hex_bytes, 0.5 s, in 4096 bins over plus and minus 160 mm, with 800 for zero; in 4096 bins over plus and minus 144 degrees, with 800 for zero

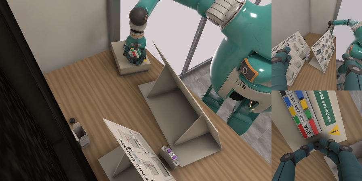R 38 660 712, -1 100 -1, 100 1 -3, 13, tips 0 -15 145, 12 15 146, -12 14 146. L 424 326 158, -71 40 58, 63 -1 78, 126, tips 0 75 145, 12 -74 147, -12 -74 147. Base. Camera 739, 5 78 62, 100 -7 0

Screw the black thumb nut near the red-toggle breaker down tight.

81B80D8017FE805B87FFF8008637C88007B77D88007AD7DA800800800800800800000800800800800800800800800800800800800
